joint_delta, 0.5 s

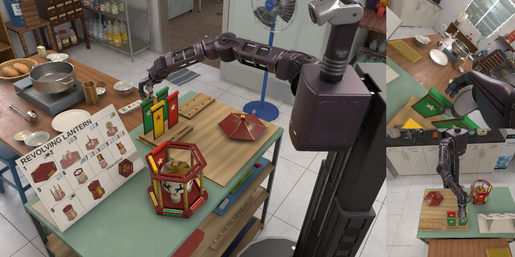R joints 93 42 -122 51 78 -44 60, 648 -411 219, 0 0 -100, 81 -59 0, 21, tips 13 22 105, 20 56 106, 5 57 106, -9 33 55, -18 33 50. Torso joints 780. Base. Camera 405 853 1049, 3 -78 -62, -100 -3 0

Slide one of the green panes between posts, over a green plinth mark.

R478489507473506513491479t500510499i500490500m500490499r500500500l501500500 B500500500
